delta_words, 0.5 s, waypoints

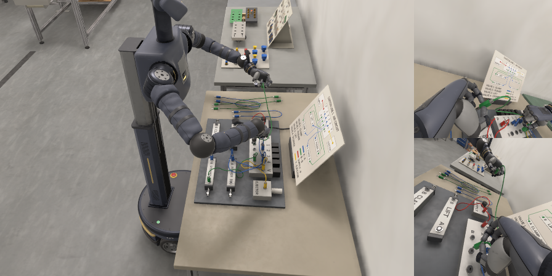R 188 1143 1271, -6 99 10, 42 -7 90, 0, tips 18 36 105, 18 57 108, 7 45 63, -10 42 56, -22 42 51. L 253 1046 1579, -8 34 -94, -100 -1 8, 2, tips 18 -34 106, 19 -57 108, 6 -45 63, -10 -43 56, -22 -42 51. Base. Camera 1250, -3 66 75, 100 4 0

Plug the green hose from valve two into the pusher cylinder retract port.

R right 1 down 20 away 1 tipnear 4 cw 1 tipright 8 open 1t500506497i501493496m500500500r500499501l501499500 L right 0 close 2t500493496i501508496m500500500r500500500l501500501 B500500500
